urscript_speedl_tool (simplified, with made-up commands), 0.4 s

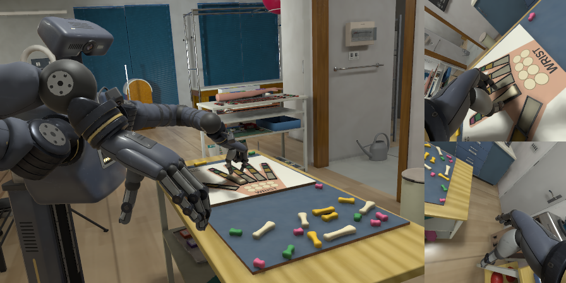R -88 212 459, 0 100 0, 99 0 -12, 96, tips 15 -12 123, 21 106 124, 4 106 125, -13 107 122, -28 104 102. L 60 395 1208, -8 99 15, -87 0 -50, 19, tips 15 -23 124, 15 -71 125, 7 -44 70, -10 -40 61, -22 -40 55. Base. Camera 463, -2 23 97, 100 8 0

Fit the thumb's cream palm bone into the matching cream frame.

right: speedl(in_tool([0.000, 0.000, 0.000, 0.00, 0.00, 0.00]), a=5)
right: rq_move(0)
right: set_thumb([0.000, 0.000, 0.000])
right: set_index([0.000, 0.000, 0.000])
right: set_middle([0.000, 0.000, 0.000])
right: set_ring([0.000, 0.000, 0.000])
right: set_little([0.000, 0.000, 0.000])
left: speedl(in_tool([0.200, 0.013, -0.055, 0.05, 0.21, 0.36]), a=5)
left: rq_move(203)
left: set_thumb([0.000, 0.000, 0.000])
left: set_index([0.000, 0.000, 0.000])
left: set_middle([0.000, 0.000, 0.003])
left: set_ring([0.000, 0.000, 0.006])
left: set_little([0.002, 0.001, 0.006])
set_base([0.000, 0.000, 0.000])
